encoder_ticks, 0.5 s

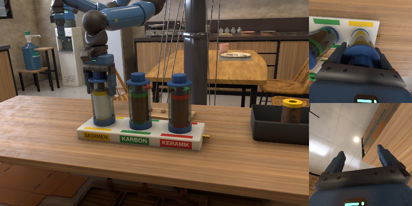R joints -7 35 79 0 -114 7, 621 -149 293, 0 0 -100, 0 100 0, 94. L joints 33 40 47 0 -86 -169, 565 527 159, 0 0 -100, 70 -72 0, 78. Torso joints 830. Base. Camera 732 1419 409, -35 -88 -32, -92 39 -4
1969,2450,2948,2048,746,2127,94,2421,2502,2577,2051,1065,130,78,830,0,0,2048

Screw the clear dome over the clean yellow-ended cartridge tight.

1969,2450,2946,2048,747,2127,94,2420,2505,2571,2048,1066,259,90,831,0,0,2048
